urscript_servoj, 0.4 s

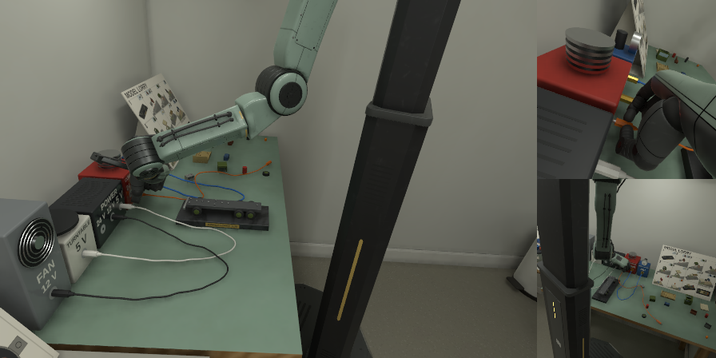R joints -49 8 64 -47 -84 134, 486 204 793, 34 1 -94, 36 -93 12, 0, tips 21 42 128, 25 67 131, 8 54 76, -14 51 67. Torso joints 808. Base. Camera -124 744 1263, 34 -82 -46, -90 -42 9
servoj([-0.8565, 0.1431, 1.1215, -0.8226, -1.4600, 2.3322])
rq_move(255)
set_thumb([0.021, 0.042, 0.128])
set_index([0.025, 0.067, 0.131])
set_middle([0.008, 0.054, 0.076])
set_ring([-0.014, 0.051, 0.067])
set_torso([0.808])
set_base([0.000, 0.000, 0.0000])

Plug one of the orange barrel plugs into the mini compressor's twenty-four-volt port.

servoj([-0.8523, 0.1701, 1.0914, -0.8233, -1.4563, 2.3311])
set_thumb([0.025, 0.063, 0.117])
set_index([0.029, 0.047, 0.119])
set_ring([-0.014, 0.051, 0.068])
set_base([0.000, 0.000, -0.0001])
